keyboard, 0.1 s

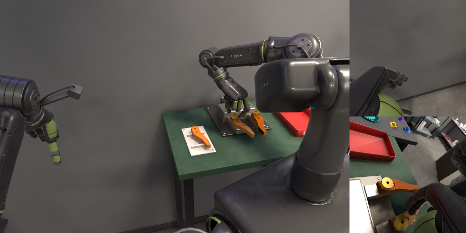R 199 457 762, 0 100 -1, 77 0 -64, 34, tips 15 22 125, 23 71 125, 6 72 125, -10 40 66, -22 39 59. L -331 363 477, 0 100 0, 46 0 -89, 96, tips 15 12 123, 21 -106 124, 4 -106 125, -13 -107 122, -28 -104 102. Base. Camera 545, -3 52 85, 100 6 0

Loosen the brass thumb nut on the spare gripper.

R> f3 e1
